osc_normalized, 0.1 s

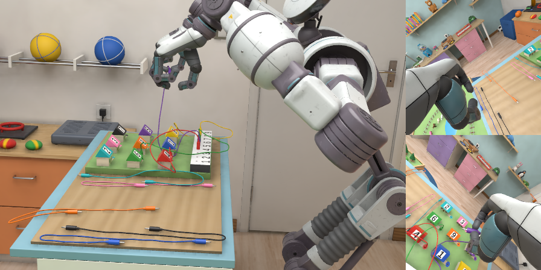R 621 -100 356, 3 -14 -99, 98 21 0, 0, tips 24 44 133, 27 71 135, 9 56 80. L 519 450 406, 0 0 -100, -100 1 0, 8, tips 24 -39 133, 26 -79 135, 9 -54 93. Base. Camera 319 1790 688, 9 -96 -28, -99 -10 5

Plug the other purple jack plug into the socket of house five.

[0.041, -0.111, -0.072, -0.048, 0.000, -0.045, 1.00, 0.004, 0.010, -0.003, 0.006, -0.010, -0.001, 0.000, 0.000, 0.000, 0.000, 0.000, 0.000, 0.000, 0.000, 0.000, 0.87, 0.000, 0.000, 0.000, 0.000, 0.000, 0.000, 0.000, 0.000, 0.000, 0.000, 0.000, 0.000]
